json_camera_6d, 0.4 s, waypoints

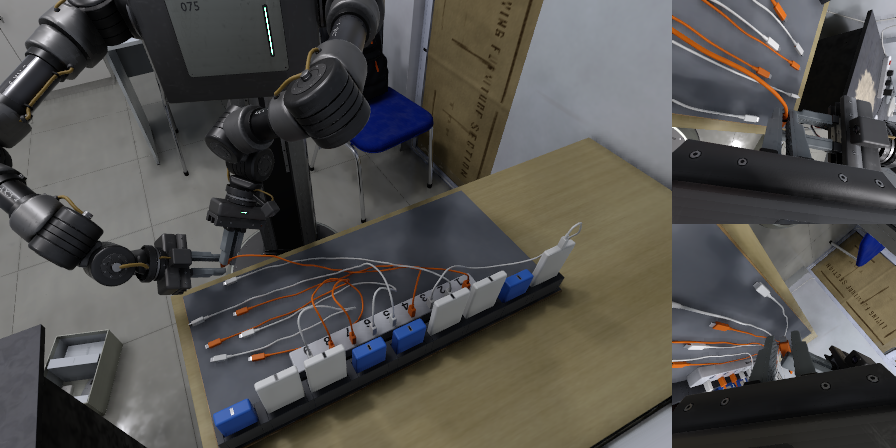R -249 86 859, 72 8 69, -22 -91 34, 20. L -225 72 849, -25 95 16, -72 -8 -69, 7. Base. Camera 1529, -5 -67 -74
{"right": {"position": [-0.249, 0.086, 0.859], "rotation": [-0.657, 0.399, 0.639, -0.223, -0.913, 0.341], "gripper": 0.020}, "left": {"position": [-0.225, 0.072, 0.849], "rotation": [0.644, 0.287, -0.709, -0.722, -0.080, -0.688], "gripper": 0.007}, "base": [0.000, 0.000, 0.000]}

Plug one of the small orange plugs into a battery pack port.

{"right": {"position": [-0.266, 0.085, 0.842], "rotation": [-0.667, 0.407, 0.624, -0.226, -0.909, 0.351], "gripper": 0.017}, "left": {"position": [-0.221, 0.073, 0.840], "rotation": [0.638, 0.278, -0.718, -0.731, -0.074, -0.678], "gripper": 0.000}, "base": [0.000, 0.000, -0.001]}
